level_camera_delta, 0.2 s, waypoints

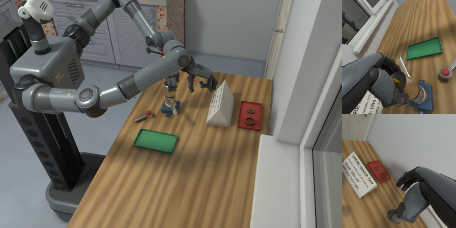R 95 784 957, 2 100 -3, 99 -1 12, 60, tips 17 8 123, 27 85 124, 6 85 125, -13 40 67. L -41 916 1147, 0 100 -1, -28 0 96, 46, tips 17 -14 123, 26 -77 125, 6 -76 124, -13 -42 57. Base. Camera 1077, -3 70 72, 100 4 0

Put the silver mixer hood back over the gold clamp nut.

R500500500500500500499t500500500i500500500m500500500r500500500 L500501500500500500486t500494500i500503500m500503500r500499500 B500500500
